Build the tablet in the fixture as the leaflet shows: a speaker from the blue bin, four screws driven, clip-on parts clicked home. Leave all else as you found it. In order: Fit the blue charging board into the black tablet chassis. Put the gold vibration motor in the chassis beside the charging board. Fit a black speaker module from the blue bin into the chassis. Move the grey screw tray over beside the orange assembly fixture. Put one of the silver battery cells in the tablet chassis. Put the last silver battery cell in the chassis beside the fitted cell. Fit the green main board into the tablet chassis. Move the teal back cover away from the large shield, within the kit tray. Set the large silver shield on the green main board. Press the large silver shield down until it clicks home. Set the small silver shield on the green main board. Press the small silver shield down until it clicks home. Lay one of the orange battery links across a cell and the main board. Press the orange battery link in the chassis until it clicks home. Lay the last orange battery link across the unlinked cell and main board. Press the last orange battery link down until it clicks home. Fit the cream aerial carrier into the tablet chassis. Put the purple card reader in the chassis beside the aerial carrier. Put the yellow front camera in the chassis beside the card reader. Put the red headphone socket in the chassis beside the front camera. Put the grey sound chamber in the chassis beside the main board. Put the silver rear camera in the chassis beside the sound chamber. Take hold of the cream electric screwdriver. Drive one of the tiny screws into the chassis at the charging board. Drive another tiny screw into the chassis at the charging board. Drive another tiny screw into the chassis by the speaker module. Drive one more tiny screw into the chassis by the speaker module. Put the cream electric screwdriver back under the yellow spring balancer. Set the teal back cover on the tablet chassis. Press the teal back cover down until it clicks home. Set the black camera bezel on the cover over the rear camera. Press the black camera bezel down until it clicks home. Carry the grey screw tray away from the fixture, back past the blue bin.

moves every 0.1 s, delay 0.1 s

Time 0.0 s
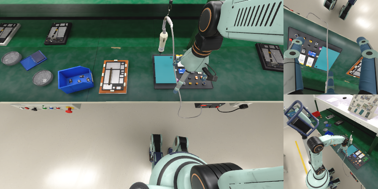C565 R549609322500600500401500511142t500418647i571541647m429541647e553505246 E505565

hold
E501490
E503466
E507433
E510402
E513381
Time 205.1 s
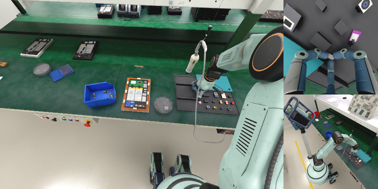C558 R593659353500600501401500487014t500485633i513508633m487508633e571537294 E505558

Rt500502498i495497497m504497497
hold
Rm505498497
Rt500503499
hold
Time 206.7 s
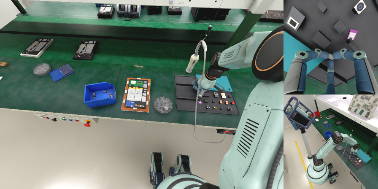C558 R593656353500600501401500487013t500485632i512507632m487507632e570535292 E505558

R501493500
R500498500
hold
hold
hold
R500486495
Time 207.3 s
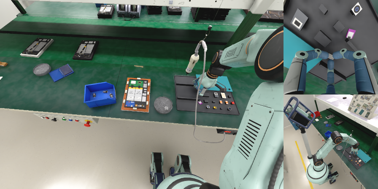C558 R593653353500600501401500487013t500485632i512507632m487507632e570534291 E505558

R499471488500501500500
R498459476
R497454465499502500500
R497453459499502500500
R497451457499502500500
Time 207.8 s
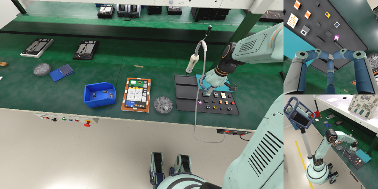C558 R592635341500600501401500489013t500485632i513507632m487507632e566522278 E505558

R497451457499502500500
R497453458499502500500t500503498m505499498
R496452457499502500500
R491453459499502500500
R476457468499502500500
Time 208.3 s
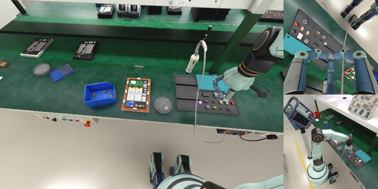C558 R589609318500600502400500493013t500486632i513507633m487507632e556508250 E505558

R460465480498502501500
R448480496498502501500
R440492510499502501500
R440503519499502501500
R441510524499502501500
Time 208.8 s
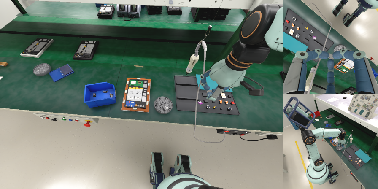C558 R565596314501600501400501497013t500486632i513507633m488507633e551505232 E505558

R445518530500502501500
R450525534500502502500
R455532537500502502500i494498497
R459536539501502501500
R461537539501502501500
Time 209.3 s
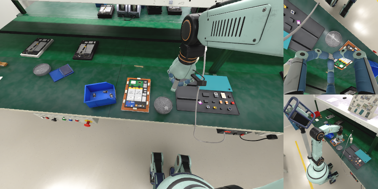C558 R538609332501600499400501501013t500486632i512507633m488507633e552508252 E505558

R461536539501502501500
R462537539501502501500
R462537539501502501500
R461538539501502501500
R461538539501502501500
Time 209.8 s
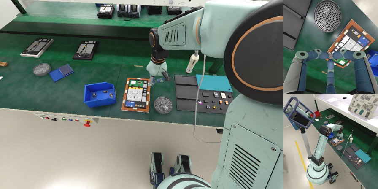C558 R519628353501600499400501505013t500486632i512507633m487508633e542521279 E505558

R462538539501502501500
R463538537501502501500
R472536527501502501500
R482534517
R492526509
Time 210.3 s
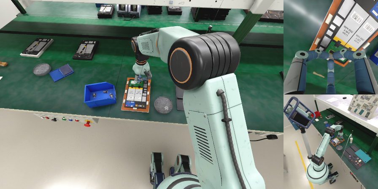C558 R502647371500600499400500508013t500486632i512507633m488508633e530543298 E505558

R497517503
R499508501t500501499m504499499
R500503500i496499497m503499499
hold
Rm503499498
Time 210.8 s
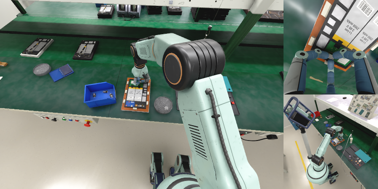C558 R500654372500600500400500508013t500486632i512507632m487507633e528549302 E505558

hold
Ri495498497
hold
Rm504499498
hold
R499501500
R499502500m504499497
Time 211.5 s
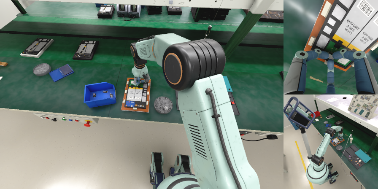C558 R500654372500600500400500508013t500486632i512507632m487507633e528549302 E505558

R500502500
R500502500m505499497
R500502500
hold
R500501500t500502499
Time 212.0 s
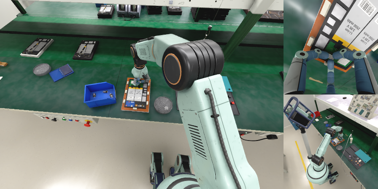C558 R500655372500600500400500508013t500486632i512507632m487507633e528549302 E505558

R500502500
hold
R500502500
hold
hold
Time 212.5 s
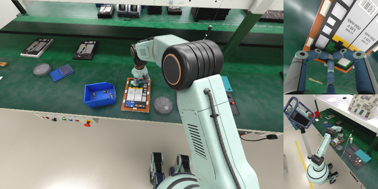C558 R500655373500600500400500508013t500486632i512507632m487508633e528550302 E505558

hold
Rm505498497
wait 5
Ri496499498m504499498
Rt500501500i499499499m501500499
Rt500499500i501501500m499501500
Rt500496500i503502500m497502500
Rt500495500i504502500m496502500
hold
R501500500i502501500m496502501
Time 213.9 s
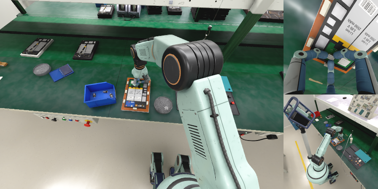C558 R500655372500600500400500508018t500482632i514509632m486508632e528550302 E505558

hold
hold
Rm497501501
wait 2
R499499500m498501502
R499497500m498501502
R500495500
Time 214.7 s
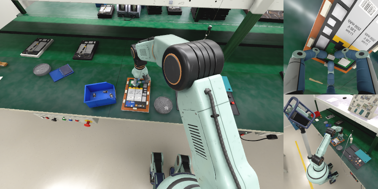C558 R500655372500600500400500508023t500481632i516510632m482510632e528549302 E505558

R500493500i501500500m500500499
R500491500m501499499
R500490500
R500493501t500499501
hold
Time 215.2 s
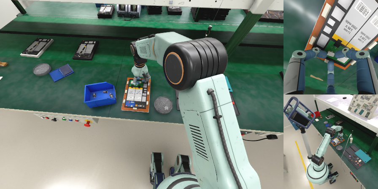C558 R500651372500600500400500508024t500481632i517510632m482510633e529547301 E505558

R500500500
hold
hold
R499502500t500505500i496498501m505497500
R499503500
R499505500t500505500i496498500m505497500
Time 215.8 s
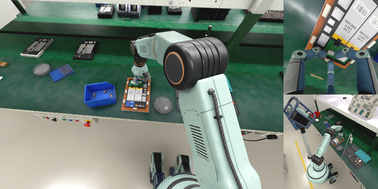C558 R500651372500600500400500508022t500481633i516509632m483510633e529547301 E505558

R500505500t500504500i495497500m505497500
R500506501t500504500i495497500m505497500
R500507501t500502500i498499500m501499500
R500506500t500505497i493496495m507496495
R500504499t500500499i499499499m501499499
